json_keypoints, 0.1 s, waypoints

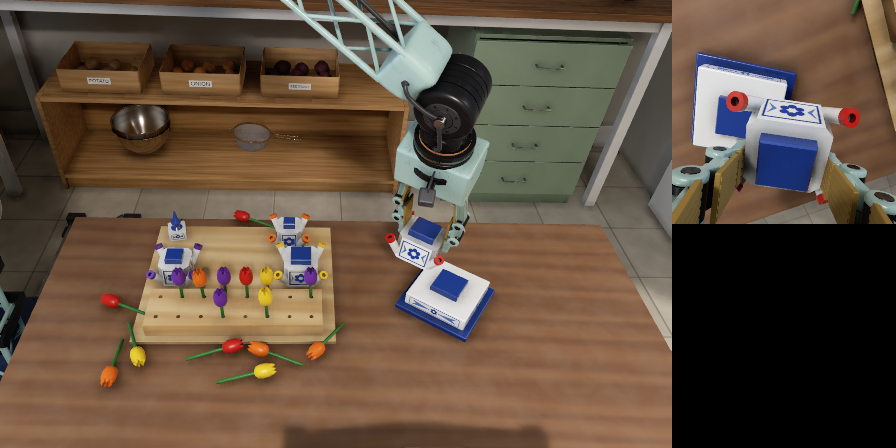R 1040 -231 166, 9 27 -96, -85 53 7, 73. Base. Camera 792 -1002 870, 8 74 -66, 100 -6 5
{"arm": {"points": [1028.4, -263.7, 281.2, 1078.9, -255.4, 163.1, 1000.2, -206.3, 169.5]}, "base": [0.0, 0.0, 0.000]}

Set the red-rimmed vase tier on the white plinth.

{"arm": {"points": [1083.4, -276.5, 248.2, 1135.7, -270.2, 132.4, 1066.1, -222.0, 134.6]}, "base": [0.1, 0.4, 0.000]}
